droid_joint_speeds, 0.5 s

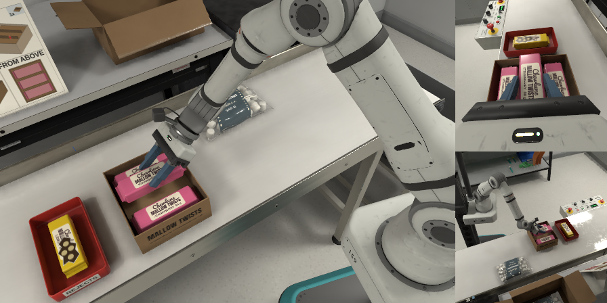R joints 51 39 108 -96 -47 -136, 554 -351 127, 76 22 -62, 27 -96 -1, 51. Torso joints 484. Base. Camera 485 198 784, -15 -64 -75, -96 28 -5

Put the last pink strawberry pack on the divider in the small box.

[0.00, 0.17, -0.01, 0.15, 0.01, -0.22, 0.57, 0.000, 0.000, 0.000, 0.000]
